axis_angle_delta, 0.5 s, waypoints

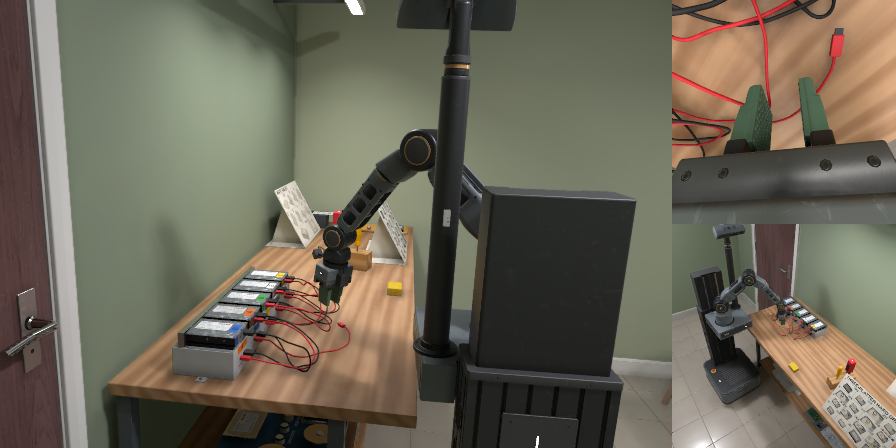R 311 424 104, 11 13 -99, 74 -67 -1, 28. Base. Camera -1046 283 598, 98 9 -20, 10 -99 3

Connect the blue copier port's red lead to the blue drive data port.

position: 5.0 -3.9 -4.9; rotation: -0.03 -0.03 -1.00 11.3; gripper: 2.7
